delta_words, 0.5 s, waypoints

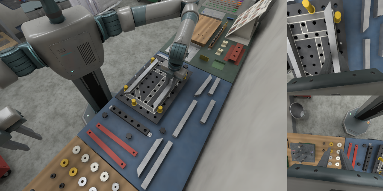R -418 498 118, 0 100 0, 63 0 77, 38. L 143 668 484, -1 100 0, 81 1 -58, 25. Base. Camera 755, -2 85 53, 100 2 0

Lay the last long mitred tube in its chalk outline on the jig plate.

R left 1 away 1 L left 2 down 15 near 1 tipaway 0 close 12 B500500500
